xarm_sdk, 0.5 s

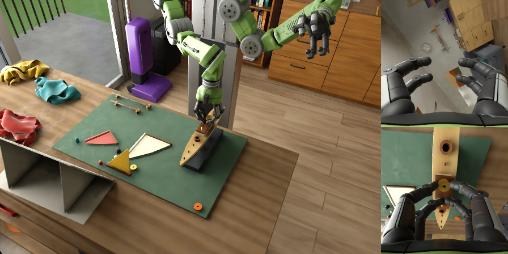R 439 207 155, 7 1 -100, -8 100 0, 20, tips 18 -18 146, 18 17 146, -18 8 143, -18 -7 143. L 342 480 492, 100 0 -9, -8 50 -86, 46, tips 18 31 131, 18 -31 131, -18 -31 131, -18 31 131. Base. Camera 1243 534 935, -65 -32 -69, -45 89 1
right.set_servo_cartesian([439.3, 207.5, 154.5, 179.9, 3.9, -175.4])
right.set_gripper_position(133)
right.move_thumb(18.5, -18.3, 146.1)
right.move_index(18.4, 17.5, 146.2)
right.move_middle(-18.4, 7.5, 142.9)
right.move_ring(-18.4, -6.9, 142.9)
left.set_servo_cartesian([341.8, 480.4, 492.2, -96.2, 29.6, -93.1])
left.set_gripper_position(311)
left.move_thumb(18.0, 31.2, 130.6)
left.move_index(18.4, -30.9, 130.9)
left.move_middle(-18.4, -30.5, 130.7)
left.move_ring(-18.4, 30.7, 130.6)
base.move(0.0, 0.0, 0.0)

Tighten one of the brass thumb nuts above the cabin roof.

right.set_servo_cartesian([439.2, 203.8, 154.8, 180.0, 3.9, -188.6])
right.set_gripper_position(28)
right.move_thumb(19.0, -11.6, 144.1)
right.move_index(16.4, 8.2, 143.3)
right.move_middle(-18.4, 6.2, 142.3)
right.move_ring(-18.4, -6.7, 143.8)
left.set_servo_cartesian([341.8, 480.7, 492.1, -96.2, 29.6, -93.1])
left.set_gripper_position(310)
left.move_thumb(18.1, 31.2, 130.6)
left.move_index(18.4, -30.9, 131.0)
left.move_middle(-18.4, -30.1, 130.6)
left.move_ring(-18.4, 30.7, 130.7)
